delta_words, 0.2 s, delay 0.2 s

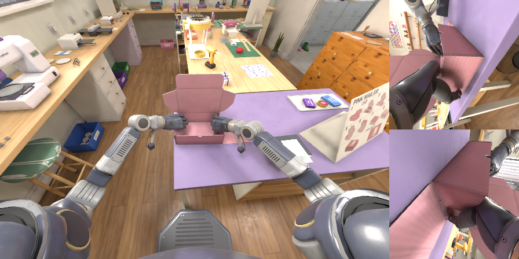R 129 551 482, 6 59 80, -100 6 2, 0, tips 16 37 124, 21 52 125, 4 50 125, -12 49 121, -27 49 109. L -86 542 461, 10 75 65, -99 9 5, 31, tips 15 -24 124, 21 -69 126, 4 -70 125, -12 -70 122, -28 -72 109. Base. Head -2 51. Camera 1375, 0 78 62, 100 0 0

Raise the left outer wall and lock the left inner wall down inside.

R left 1 down 6 tipaway 1 ccw 1t501510497i499494498m500498499r500499500l500500500 L left 2 down 1 tipaway 0 close 5t500497500i499500499m500504500r500505500l500505500 B500500500
